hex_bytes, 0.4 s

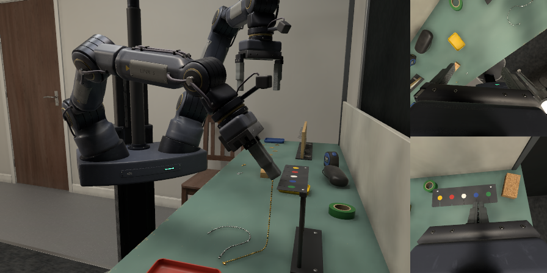R 127 161 540, 58 79 -21, -34 0 -94, 2. L 150 5 840, 0 100 0, -91 0 -42, 110. Camera 328, 0 17 99, 100 0 0

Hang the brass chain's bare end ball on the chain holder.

82E8F9825800800800F7E804804801800800800000
